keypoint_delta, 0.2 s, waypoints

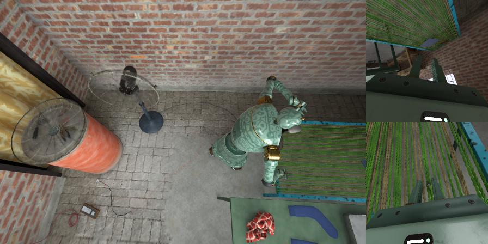R 1051 1865 182, 74 67 -3, -3 -1 -100, 24. L 1106 1421 707, 74 58 -33, 64 -48 60, 26. Base. Camera 2359, -4 91 40, 100 4 0

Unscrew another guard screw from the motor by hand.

R498465500501499501501499501 L500500500 B500500500
